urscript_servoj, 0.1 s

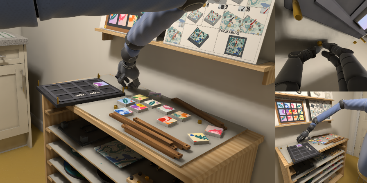R joints 101 37 -125 100 -22 -16 55, 939 -101 36, 56 38 -73, -14 92 37, 3, tips 0 -13 176, 15 13 178, -15 12 178. Torso joints 641. Base. Camera -245 -902 493, 80 50 -33, 55 -83 7
servoj([1.7551, 0.6519, -2.1736, 1.7517, -0.3843, -0.2753, 0.9680])
rq_move(250)
set_thumb([0.000, -0.013, 0.176])
set_index([0.015, 0.013, 0.178])
set_middle([-0.015, 0.012, 0.178])
set_torso([0.641])
set_base([0.000, 0.000, 0.0000])

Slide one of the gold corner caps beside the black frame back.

servoj([1.7618, 0.6501, -2.1673, 1.7489, -0.3946, -0.2692, 0.9727])
rq_move(253)
set_thumb([0.000, -0.012, 0.175])
set_index([0.015, 0.012, 0.178])
set_base([0.000, 0.000, 0.0002])
